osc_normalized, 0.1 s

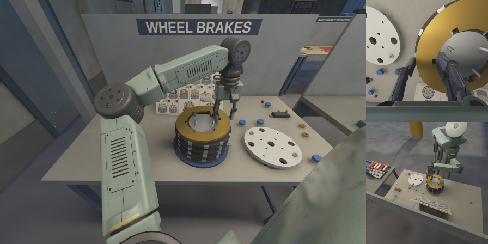R 489 -435 174, -5 -6 -100, 56 82 -8, 51. Base. Head -34 40. Camera 227 -48 507, 63 -43 -64, -56 -83 0

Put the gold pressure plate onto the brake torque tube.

[-0.003, -0.003, -0.018, 0.019, -0.010, -0.005, 0.41, 0.000, 0.000, 0.000, 0.000, 0.000]
